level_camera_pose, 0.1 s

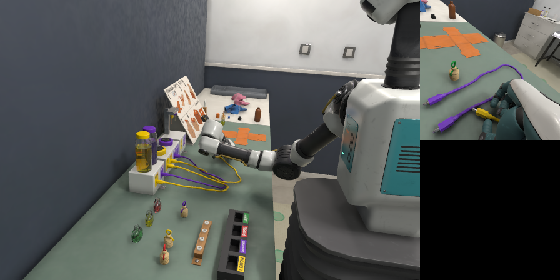R 79 564 1217, -18 91 36, 89 0 45, 13, tips 17 27 106, 18 67 108, 6 44 74, -10 41 66, -22 39 60. Base. Camera 573, 2 37 93, 100 -5 0
R520641554482591536589500545013t500500500i500500500m500500500r500500500l500500500 B500500500

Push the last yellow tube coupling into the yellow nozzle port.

R520644554481591537589500545013l500500499
